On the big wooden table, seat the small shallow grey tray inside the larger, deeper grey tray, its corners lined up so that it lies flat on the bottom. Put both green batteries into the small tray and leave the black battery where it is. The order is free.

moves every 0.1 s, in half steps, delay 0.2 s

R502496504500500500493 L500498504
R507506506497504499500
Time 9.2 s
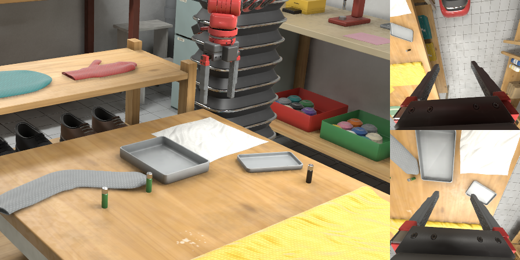C522 R521638628500600500577500564080e528575676 L654585678500600500577500564080e659523727

R519522509497510497478e488524514
R538546512494520496500e475554524
R555570518491528493483e472580536 Le502500495
R570588520488534492500e480592545
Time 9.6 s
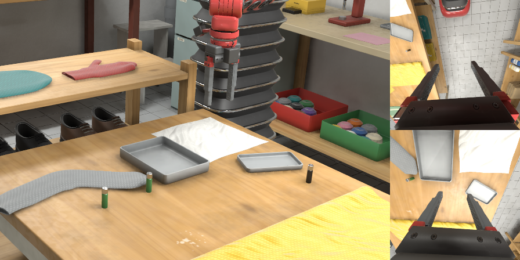C522 R523640628501600499579500561058e527576677 L654585678500600500577500564080e659523727

R575598523485536491487
R573598519485536491500
R562596519485534491494
R546578511486530493500 L502498504
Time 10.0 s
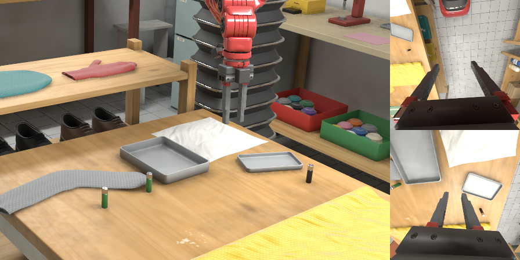C522 R534655631503600492589501545032e524590684 L654585678500600500577500564080e659522727

R530556509490524496500
R515530505492516497500
R506514504 L500498504
hold
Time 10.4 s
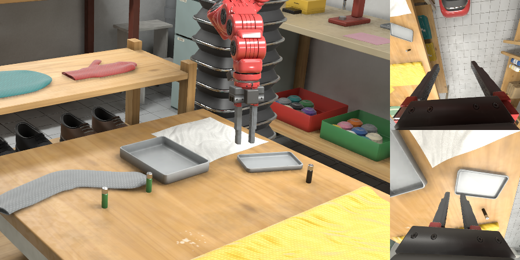C522 R542668633505599485596500529026e526601691 L654585678500600500577500564080e659522727

hold
R501496502
hold
R499496503
hold
R500494504
R500494504
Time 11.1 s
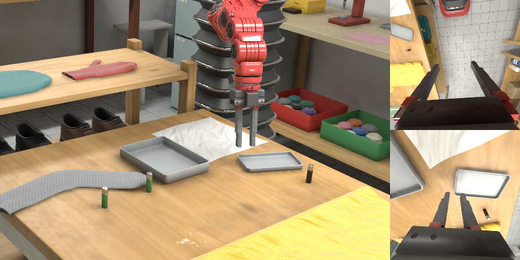C522 R542670633505598483596500527026e526602692 L654585678500600500577500564080e659522727

R500494504
hold
hold
R501510502
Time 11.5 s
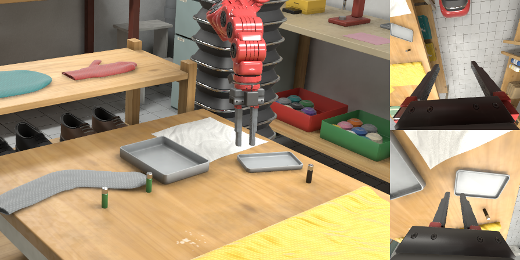C522 R542669633505598483596500527026e526602693 L654585678500600500577500564080e659522727

R500526500
R500546500
R501558502
R500556504499500503500
R502544504
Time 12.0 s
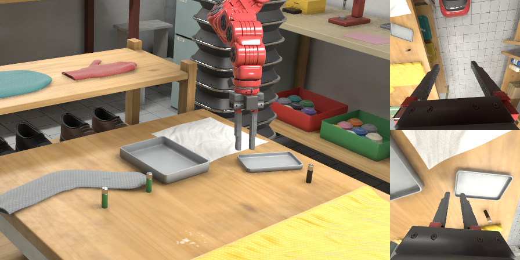C522 R542673632505598483596500527026e527604692 L654585678500600500577500564080e659522727

R500528504
R499516503
hold
hold
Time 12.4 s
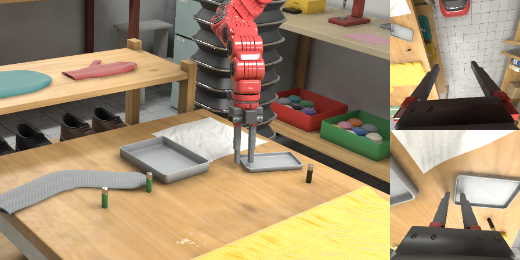C522 R542682633504599483596500527026e530608693 L654585678500600500577500564080e659522727

hold
R501496502500500500474
hold
hold
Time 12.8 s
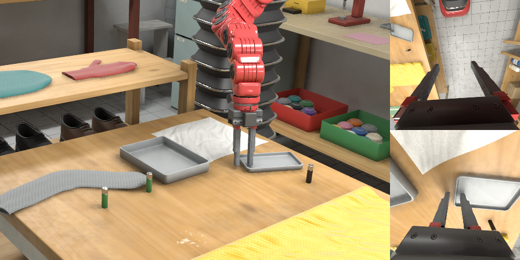C522 R542683632504598483596501527026e530609693 L654585678500600500577500564080e659522727

hold
hold
hold
hold
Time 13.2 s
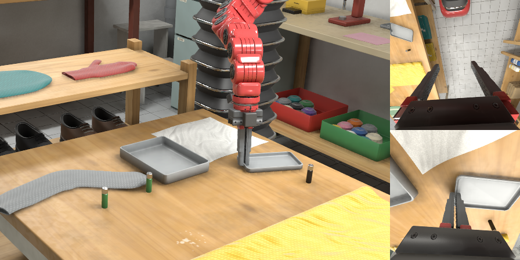C522 R542683632504599483596501527003e530609693 L654585678500600500577500564080e659522727

hold
R500476504500504500500
R498456505500508500500
R491432504499520498500
R479422507499530498500
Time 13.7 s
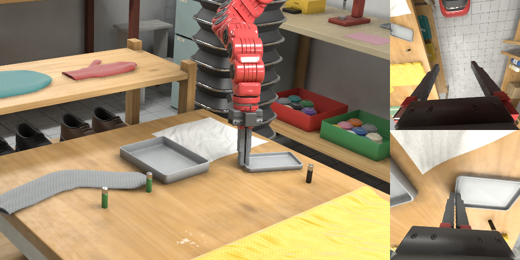C522 R542682632504599483596501526003e530609693 L654585678500600500577500564080e659522727

R463424509499540498500
R443436513502546499500
R420456516502548499500
R401474518501548497500
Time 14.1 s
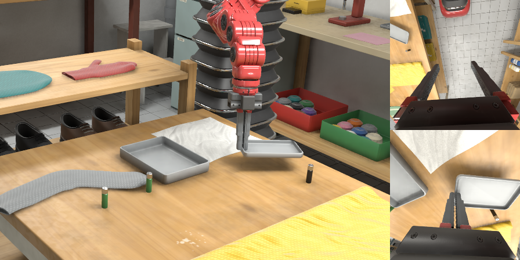C522 R539671633501598482599501512003e526603694 L654585678500600500577500564080e659522727

R388488522499548498500
R382494524500546500500
R380496525500546500500
R379496523500546500500
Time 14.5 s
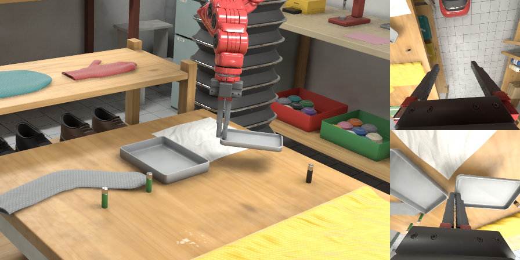C522 R524665635497598483599500484003e518600696 L654585678500600500577500564080e659522727

R379494523498548501500
R380496525498548501500
R378502526500546500500
R380506525500544500500e474502494 Le499498498
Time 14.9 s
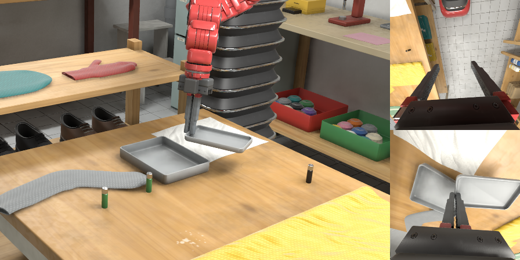C522 R503665639493599484590500457003e510598699 L654585678500600500577500564080e659522727

R399516523500542500500e484512487 Le497498499
R426522516498540501500
R458528514498532501500
R480524509499522503500 L502498504
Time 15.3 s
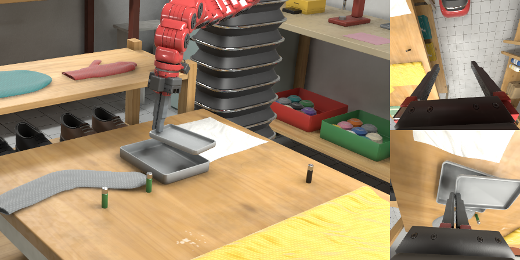C522 R483667643489599487575499434003e505598699 L654585678500600500577500564080e659522727

R495514504501512502500
hold
hold
R501496502497500499500
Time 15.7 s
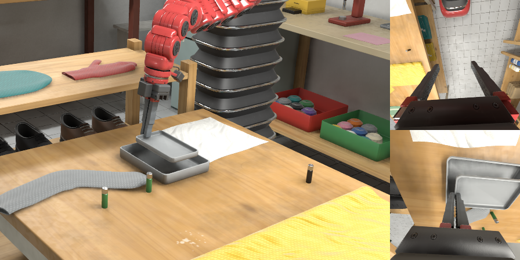C522 R477671644486598489564500423003e506599697 L654585678500600500577500564080e659522727

L500498504
hold
hold
hold
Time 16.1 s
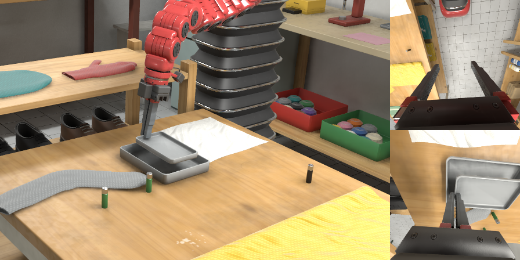C522 R477672644486598489563500423003e506600697 L654585678500600500577500564080e659522727

hold
hold
R501496502
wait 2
R503516501
R503536501500500500500
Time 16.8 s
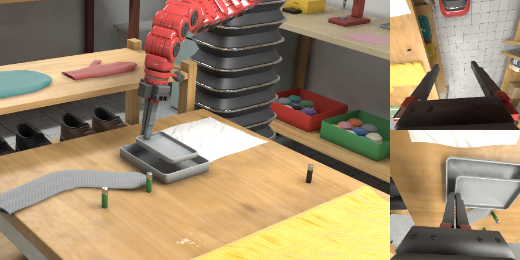C522 R477672644487598489563500423003e506600697 L654585678500600500577500564080e659522727

R503552501
R501550502
R501536502
R501518502500500500511
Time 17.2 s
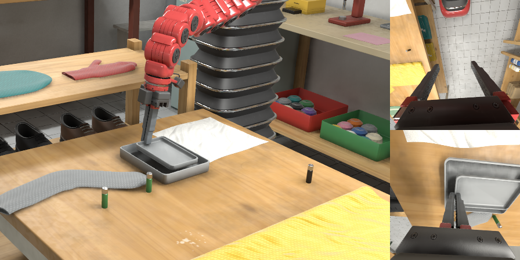C522 R477677644487599489563500423003e508602696 L654585678500600500577500564080e659522727

hold
hold
hold
hold
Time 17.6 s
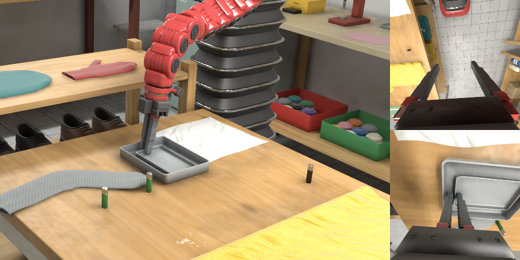C522 R477682643487599489563500423014e509604694 L654585678500600500577500564080e659522727

hold
R502476504
R501450502498498501503
R495416493492494508500
R494394481487490514505
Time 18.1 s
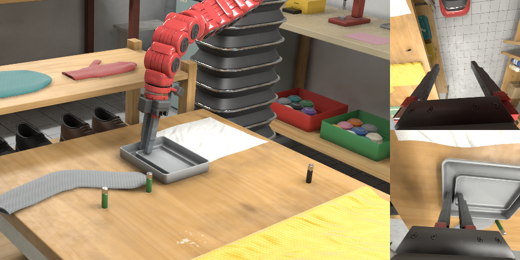C522 R477680643487599489563500423014e509603694 L654585678500600500577500564080e659522727

R487384458483486520500
R483386435479484522503
R478392412477484523500
R476398397475484524500e514474455 Le497500499
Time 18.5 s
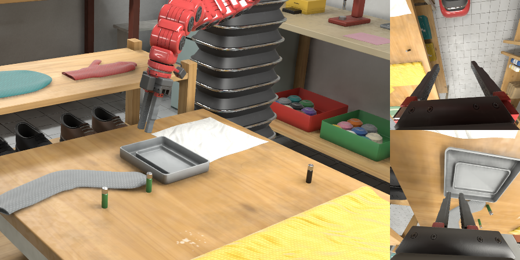C522 R476663639479596481568500427022e506598700 L654585679500600500577500564080e659522727

R476402393475484524500e519476448
R474400392474482522505e518476449
R474400392473482522500e519472446
R474400392473482522503e522468445
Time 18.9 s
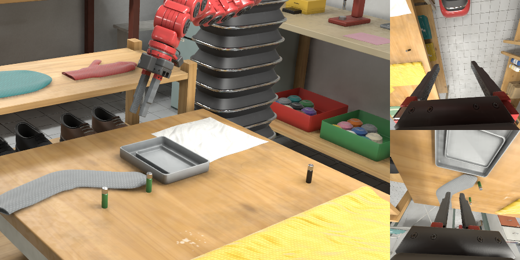C522 R472646621469589466574500433027e507593693 L654585678500600500577500564080e659522727

R474402394473484522500
R474400394470484521500
R476400393470484521500
R477400395469484520505
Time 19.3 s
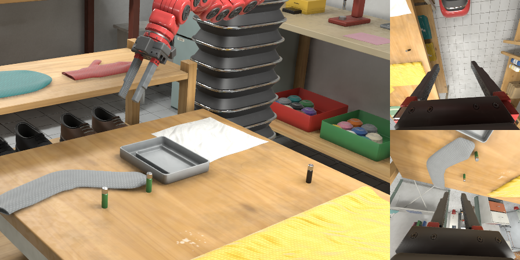C522 R467630602463578449581500442030e510587684 L654585678500600500577500564080e659522727

R479404398471484519500
R479412409472486516500
R484432431478488514500
R489446448482492510500
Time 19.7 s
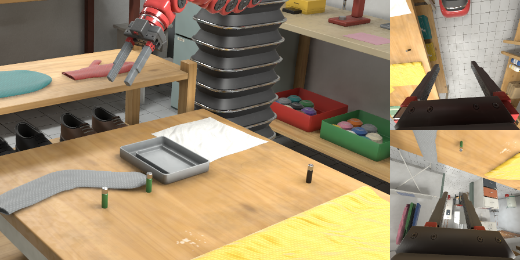C522 R463614584461564434586500450035e513580674 L654585678500600500577500564080e659522727

R494470475
R498482490494498502500
hold
hold
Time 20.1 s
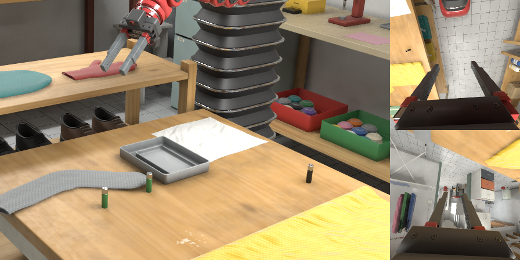C522 R462606575462556427589500454035e514575668 L654585678500600500577500564080e659522727

hold
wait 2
R498496505
hold
hold
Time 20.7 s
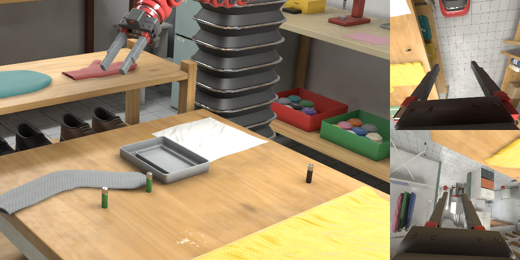C522 R462606575462556426589500454035e513575668 L654585678500600500577500564080e659522727

hold
hold
R502500504 L500500504
R502506504e503508497 L500506504e500512496
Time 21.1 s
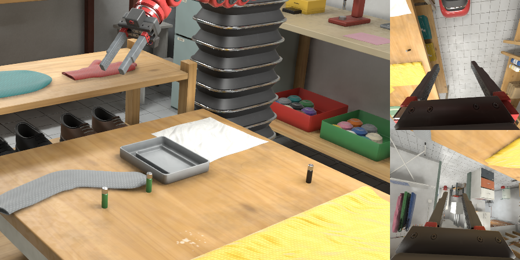C522 R461606575462556426589500454035e513575668 L654585678500600500577500564080e659522727

R502516504e503518497 L500516504e500522496
R500526504e503530497 L502530504e500534496
R499538503e502542495 L501540502e498542496
R501550502e502552495 L501550502e499552498
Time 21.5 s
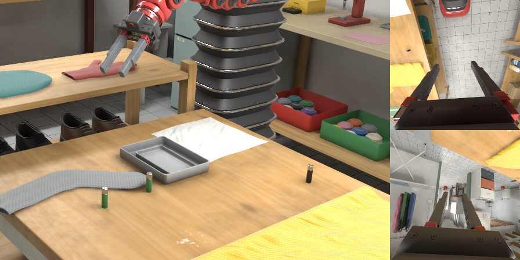C522 R461608575462556426589500454035e513577668 L654587679500600500577500564080e659524727

R499558503e503558497 L499558503e499558498
R502564504e504562498 L500566504e499562498
R500562504e503560497 L502564504e499562498
R502560504e503560497 L502562506e499560498
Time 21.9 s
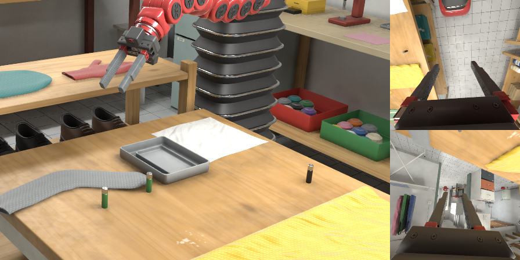C522 R461618575462556426589500454035e513585668 L654596678500600500577500564080e659533727

R500554504e503556497 L502556504e499558498
R502552504e503556497 L500554504e499556498
R499554503e503556497 L500556504e498558496
R499556503e502556495 L500558504e499558498
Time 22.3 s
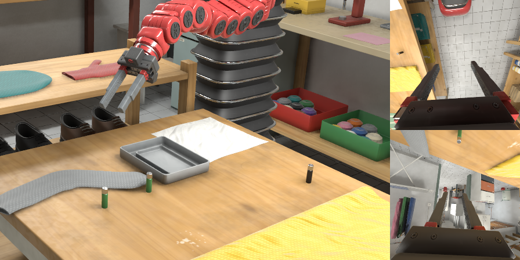C522 R461629575462556426589500454035e513596668 L654607678500600500577500564080e659543727

R499556503e500556496 L500558504e499558498
R502546504e503550497 L500548504e498550496
R502548504e503552497 L500550504e498552496
R502550504e503554497 L502550504e500554496
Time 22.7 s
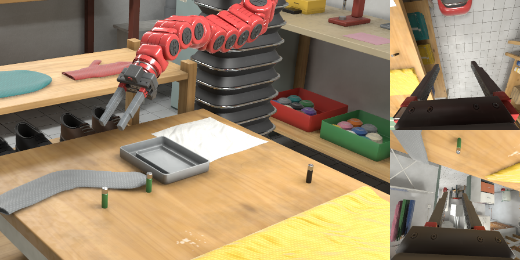C522 R461639575462556426589500454035e513606668 L654617678500600500577500564080e659553727

R499552503e501554497 L502554504e500556496
R499546503e500550496 L501548502e500550496
R501544502e503546497 L499546503e499548498
R502544504e503546497 L499544503e499546498
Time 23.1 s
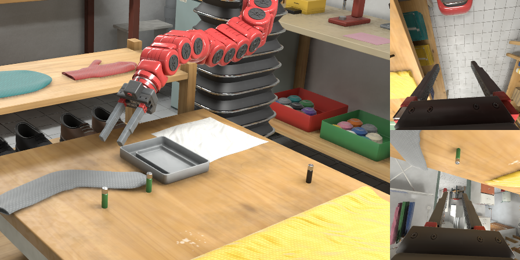C522 R461648575462556426589500454035e513615668 L654627679500600500577500564080e659563727

R502544504e503546497 L500544504e499546498
R501546502e503548497 L502548504e499548498
R501548502e502550495 L502550504e499552498
R501548502e503552497 L501552502e500554496
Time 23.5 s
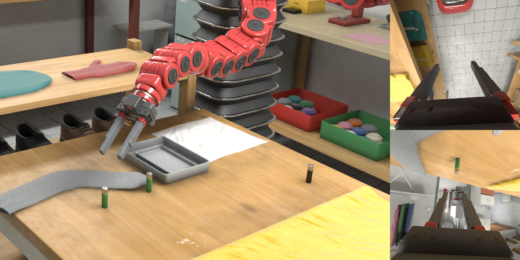C522 R461656575462556426589500454035e513623668 L654635678500600500577500564080e659571727

R500544504e501550497 L499546503e500550496
R500534504e501542497 L499536503e500542496
R500524504e500532496 L500524504e501530497
Re502518495 L502512504e501518497
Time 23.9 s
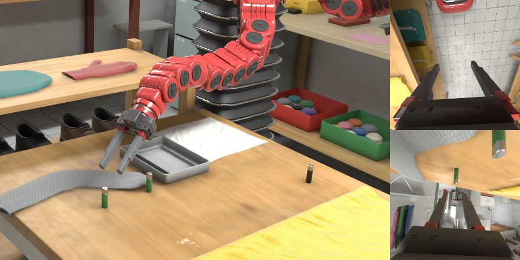C522 R461665575462556426589500454035e513632668 L654643678500600500577500564080e659580727

hold
L501500502
R499498503
hold
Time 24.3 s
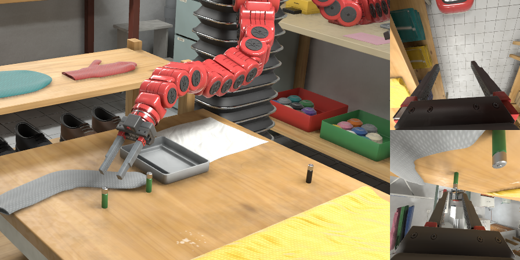C522 R461667575462555426589500454035e513636668 L654646679500600500577500564080e659584727

hold
R495514493
R489532483
R485544474502500499500
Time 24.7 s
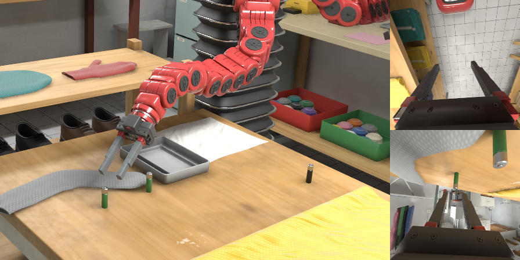C522 R461667575462556426589500454035e513636668 L654646678500600500577500564080e659584727

R487546475
R492528482
R495516493
hold
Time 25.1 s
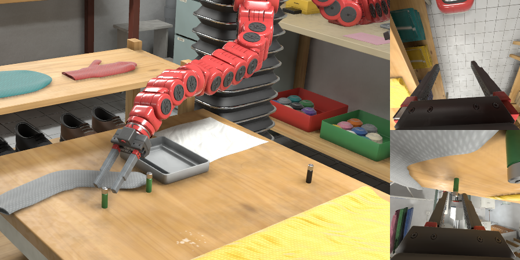C522 R459675570462556427589500454035e513633663 L654646678500600500577500564080e659584727

R500500504
hold
R502498504500500500465
hold
hold
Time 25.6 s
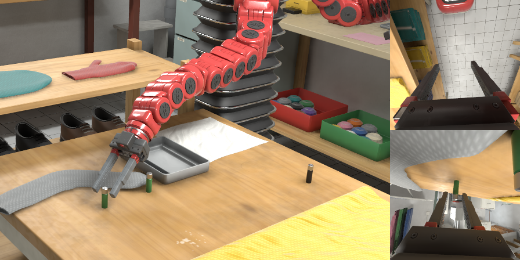C522 R458676570462556427589500454035e512632661 L654646678500600500577500564080e659584727

hold
hold
hold
hold
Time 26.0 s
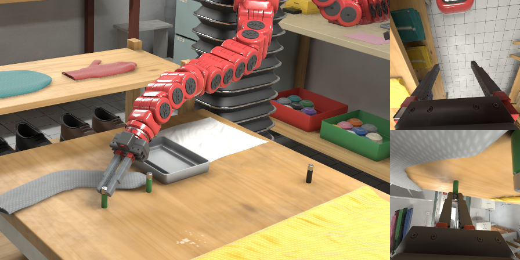C522 R458676570462556427589500454012e512632662 L654646678500600500577500564080e659584727

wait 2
R501498502
hold
R503498501
hold
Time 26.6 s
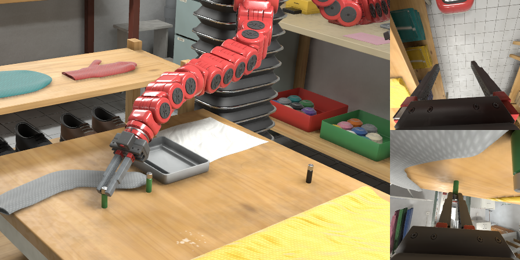C522 R458676570462556427589500454012e512632661 L654646678500600500577500564080e659584727

hold
R507478501
R519456498503498501500
R547432493511492506500
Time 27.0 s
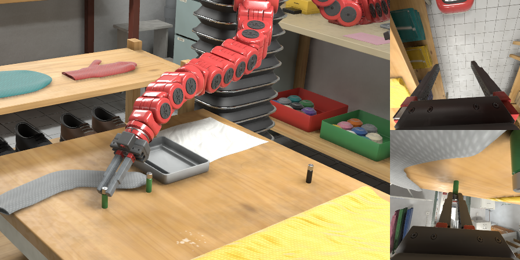C522 R459676569462556427589500454012e513632661 L654646678500600500577500564080e659584727

R578426489522488510500
R608434489531488517500
R623452498535494522500
R625470514531506526500
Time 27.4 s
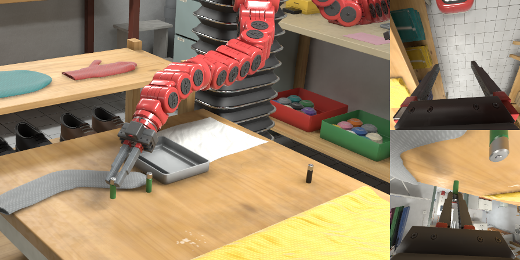C522 R465668568463559428591505458012e517627660 L654646678500600500577500564080e659584727

R614480532523520529500
R588490549511534526500
R563490560498542520500
R538488569487546514500
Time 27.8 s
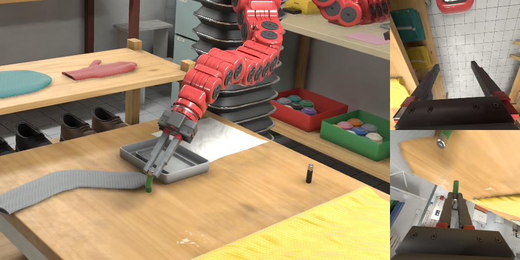C522 R486662569454566440588525460012e536625656 L654646678500600500577500564080e659584727

R521492576482548508500
R510494580480548504500
R505494583478548500500
R501498589480546498500
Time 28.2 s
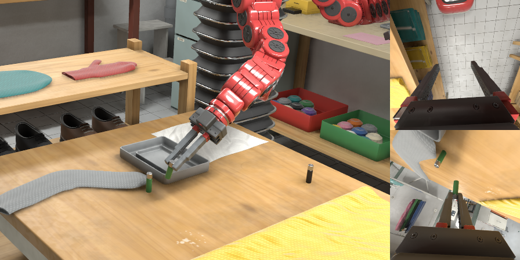C522 R495661580435558451573531439012e549635660 L654646678500600500577500564080e659584727

R495496591479546496500
R491498597481546495500
R491498597480548493500
R489504602480548493500
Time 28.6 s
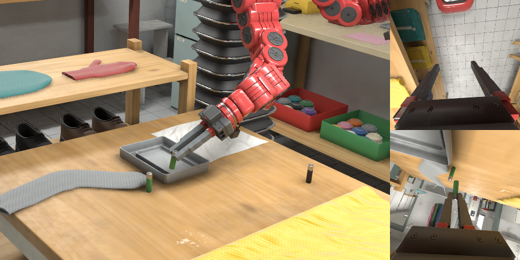C522 R496661594424554463554522419012e552642665 L654646678500600500577500564080e659584727

R490508600481546491500
R491508582486536493500
R494506557491526495500
R497506538494518496500
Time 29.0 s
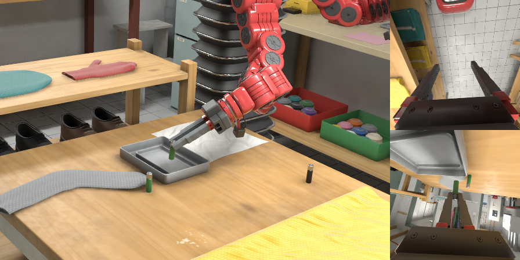C522 R494662611418553478532509406012e551647670 L654646678500600500577500564080e659584727

R498504531495514498500
R499506529497512497500e516518497
R497506529497512497500e535526490
R496502532494514496500e543524488
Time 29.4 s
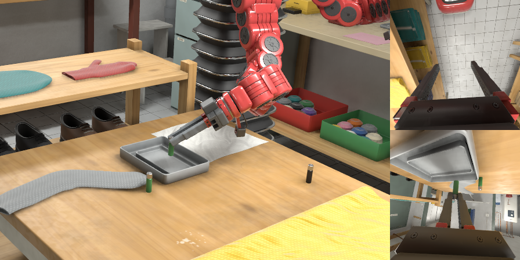C522 R493663618417554485520504402012e550648672 L654646678500600500577500564080e659584727

R497502538494516496500e537518495
R498504536495514498500e523512499
R499504524
hold
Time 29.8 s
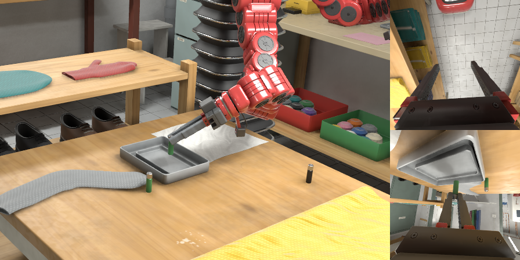C522 R493664623418556490512500401012e556652671 L654646678500600500577500564080e659584727

hold
hold
hold
R500514504
